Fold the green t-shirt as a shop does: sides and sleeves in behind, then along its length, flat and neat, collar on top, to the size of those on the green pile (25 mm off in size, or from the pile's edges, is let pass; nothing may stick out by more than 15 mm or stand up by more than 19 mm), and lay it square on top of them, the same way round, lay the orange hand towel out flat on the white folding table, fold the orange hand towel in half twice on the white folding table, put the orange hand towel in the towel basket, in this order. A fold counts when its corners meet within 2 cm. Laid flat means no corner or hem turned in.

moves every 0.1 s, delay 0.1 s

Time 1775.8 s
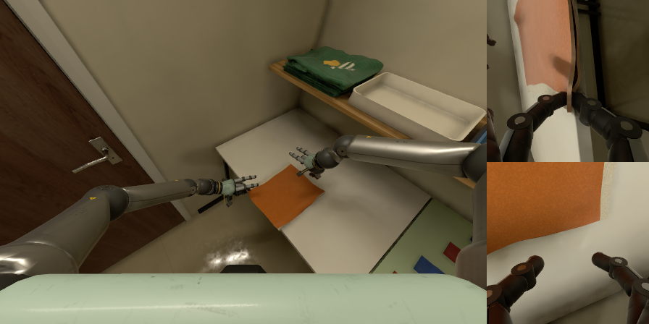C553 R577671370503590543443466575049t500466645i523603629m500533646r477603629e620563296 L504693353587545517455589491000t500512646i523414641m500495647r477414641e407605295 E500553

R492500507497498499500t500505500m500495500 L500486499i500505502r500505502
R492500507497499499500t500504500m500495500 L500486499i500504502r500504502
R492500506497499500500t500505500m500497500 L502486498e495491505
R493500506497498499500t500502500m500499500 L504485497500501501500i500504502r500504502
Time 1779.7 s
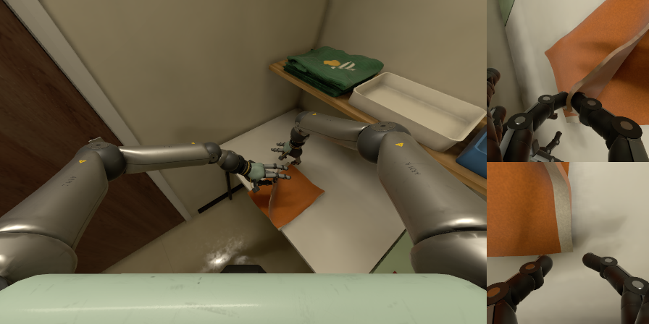C553 R561681391504598518432490573032t500474645i523601631m500524646r477603629e579572317 L532657344577563501437577494000t500512646i523422645m500495647r477422645e413582311 E500553

R502505500 L507492497500501500500
R502505500 L506493498
R501504500 L506493499500501501500
R501503500 L505494498
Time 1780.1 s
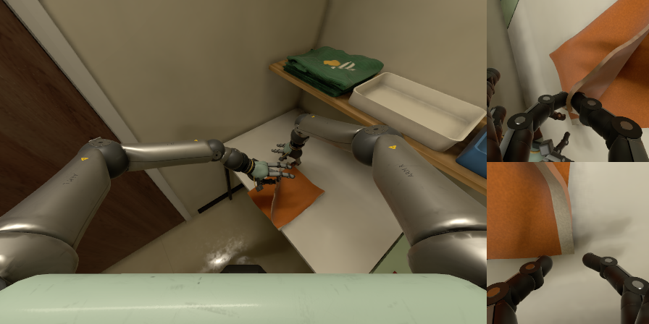C553 R562684391504598518432490573032t500474645i523601631m500524646r477603629e578573317 L535654343577564500437577494000t500512646i523422645m500495647r477422645e414581312 E500553

L503496499
hold
hold
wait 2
R500499498
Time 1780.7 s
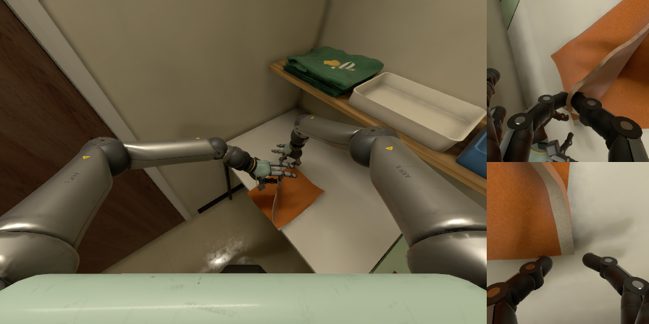C553 R562685392504598518432490573032t500474645i523601631m500524646r477603629e577574317 L536653343577564500436577494000t500512646i523422645m500495647r477422645e416580313 E500553

hold
R501499497
hold
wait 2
L499498496
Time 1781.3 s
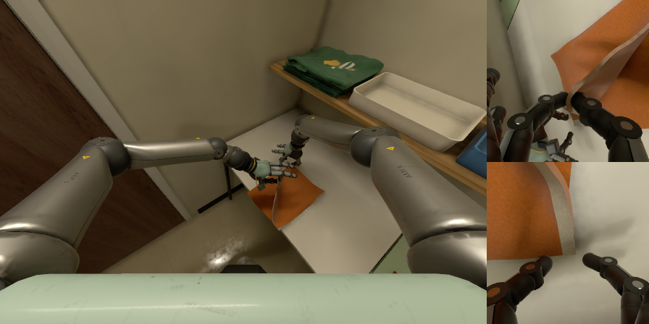C553 R563685391504598518432490573032t500474645i523601631m500524646r477603629e577574317 L536653343577564500436577494000t500512646i523422645m500495647r477422645e416580313 E500553

L499496494
L499496493
L499496493
L499496492
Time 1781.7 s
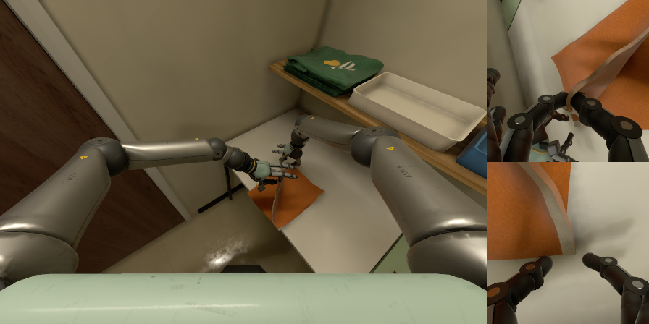C553 R563685391504598518432490573032t500474645i523601631m500524646r477603629e577574317 L536652341577564500436577494000t500512646i523422645m500495647r477422645e415580313 E500553

L498495492
L498496493
L499497494
Le500497501
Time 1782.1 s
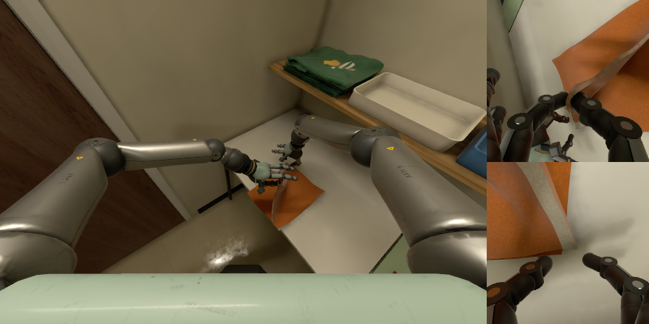C553 R563685391504598518432490573032t500474645i523601631m500524646r477603629e577574317 L536651338577564500436577494000t500512646i523422645m500495647r477422645e413580312 E500553

L500498498
hold
hold
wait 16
R497498496500496499500t500499500m500502500
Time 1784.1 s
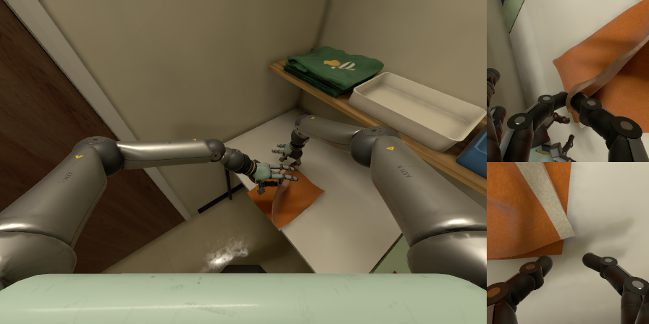C553 R563685391504598518432490573032t500474645i523601631m500524646r477603629e577574317 L536650338577564500436577494000t500511646i523422645m500495647r477422645e413579312 E500553

R494497492500493499500t500496500m500504500
R492496490500491499500e504492501 L499499498
R491495489500491499500
R491495488500490498500
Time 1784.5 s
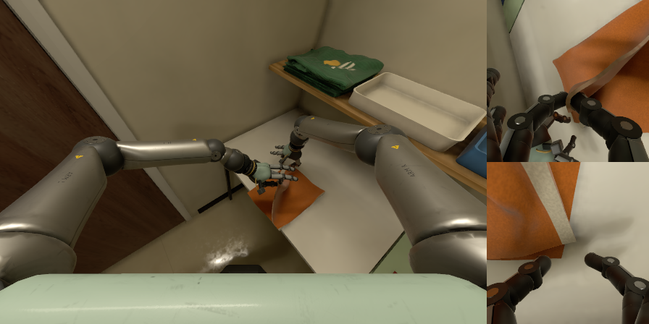C553 R560684389504598518426490566037t500472645i523601631m500527647r477603629e580572317 L535650338577564500436577494000t500511646i523422645m500495647r477422645e413579312 E500553

R491496488500489498500
R491496489500489499500
R492496490500491499500
R492496490500491499500
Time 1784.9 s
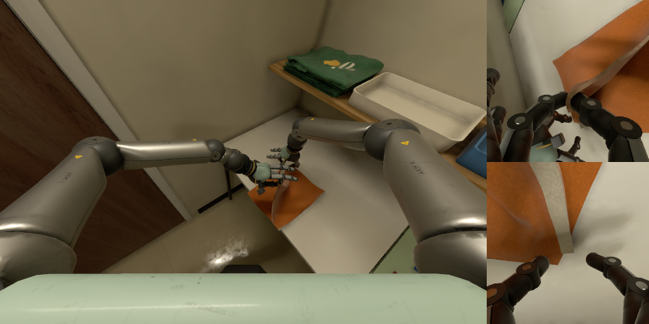C553 R556682384503598519415492552040t500470645i523601631m500528647r477603629e584568316 L535650338577564500436577494000t500511646i523422645m500495647r477422645e413579312 E500553

R493497492500492499500
R496498494
hold
hold
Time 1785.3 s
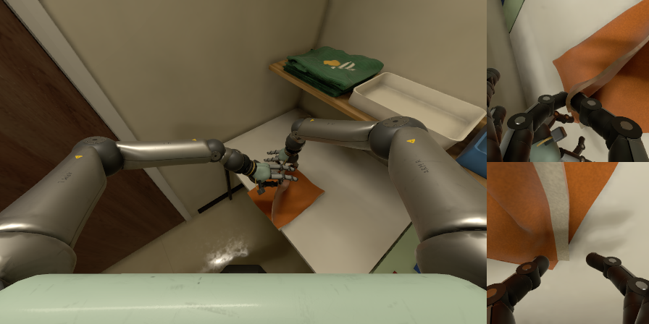C553 R554682382502598519411493545040t500470645i523601631m500528647r477603629e585567316 L535650338577564500436577494000t500512646i523422645m500495647r477422645e413579312 E500553

hold
hold
R497500496499500499500
R495502494498500499500
R494503492498500498500
